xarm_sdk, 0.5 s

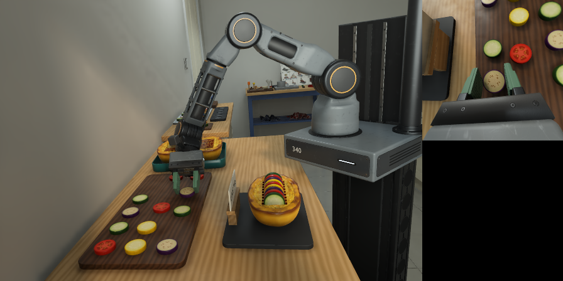R 538 -131 903, 48 61 -64, 79 -62 0, 44. Base. Camera 902 586 1253, -52 -81 -27, -82 56 -10
arm.set_servo_cartesian([538.4, -131.3, 902.7, -179.6, -50.5, 51.4])
arm.set_gripper_position(394)
base.move(0.0, 0.0, 0.0)

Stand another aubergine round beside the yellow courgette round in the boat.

arm.set_servo_cartesian([503.6, -224.5, 964.3, -180.1, -25.4, 51.6])
arm.set_gripper_position(369)
base.move(0.2, 0.0, 0.0)
